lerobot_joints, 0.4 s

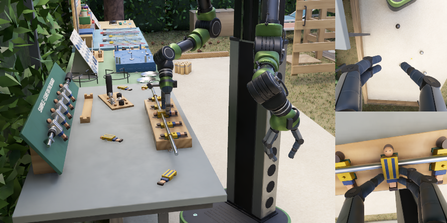R joints -12 -24 107 33 -57 122, 329 -116 891, 0 0 -100, -52 -85 0, 28, tips 0 -23 145, 12 23 146, -12 21 146. L joints 38 12 78 -38 -104 -73, 382 539 935, 0 0 -100, -87 50 0, 41, tips 0 30 146, 12 -29 147, -12 -29 146. Torso joints 810. Base. Camera 1357 1241 1514, -57 -75 -35, -79 61 -3
{"right_j1.pos": -12.0, "right_j2.pos": -24.4, "right_j3.pos": 107.2, "right_j4.pos": 33.4, "right_j5.pos": -57.3, "right_j6.pos": 121.5, "right_grip.pos": 22, "right_thumb_x.pos": 0.0, "right_thumb_y.pos": -22.5, "right_thumb_z.pos": 144.8, "right_index_x.pos": 11.5, "right_index_y.pos": 23.3, "right_index_z.pos": 146.4, "right_middle_x.pos": -11.5, "right_middle_y.pos": 21.2, "right_middle_z.pos": 146.5, "left_j1.pos": 37.9, "left_j2.pos": 12.4, "left_j3.pos": 78.0, "left_j4.pos": -38.0, "left_j5.pos": -104.3, "left_j6.pos": -73.0, "left_grip.pos": 33, "left_thumb_x.pos": 0.0, "left_thumb_y.pos": 29.7, "left_thumb_z.pos": 145.9, "left_index_x.pos": 11.5, "left_index_y.pos": -28.8, "left_index_z.pos": 146.5, "left_middle_x.pos": -11.5, "left_middle_y.pos": -28.6, "left_middle_z.pos": 146.4, "t1.pos": 810.5, "forward.pos": 0.0, "left.pos": 0.0, "turn_left.pos": 0.0}

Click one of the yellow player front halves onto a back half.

{"right_j1.pos": -12.0, "right_j2.pos": -24.4, "right_j3.pos": 107.1, "right_j4.pos": 33.4, "right_j5.pos": -57.3, "right_j6.pos": 121.5, "right_grip.pos": 29, "right_thumb_x.pos": 0.0, "right_thumb_y.pos": -27.1, "right_thumb_z.pos": 144.8, "right_index_x.pos": 11.5, "right_index_y.pos": 26.4, "right_index_z.pos": 146.4, "right_middle_x.pos": -11.5, "right_middle_y.pos": 26.5, "right_middle_z.pos": 146.5, "left_j1.pos": 37.9, "left_j2.pos": 12.4, "left_j3.pos": 78.0, "left_j4.pos": -38.0, "left_j5.pos": -104.3, "left_j6.pos": -73.0, "left_grip.pos": 33, "left_thumb_x.pos": 0.0, "left_thumb_y.pos": 28.9, "left_thumb_z.pos": 145.9, "left_index_x.pos": 11.5, "left_index_y.pos": -29.0, "left_index_z.pos": 146.4, "left_middle_x.pos": -11.5, "left_middle_y.pos": -27.9, "left_middle_z.pos": 146.3, "t1.pos": 810.5, "forward.pos": 0.0, "left.pos": 0.0, "turn_left.pos": 0.0}
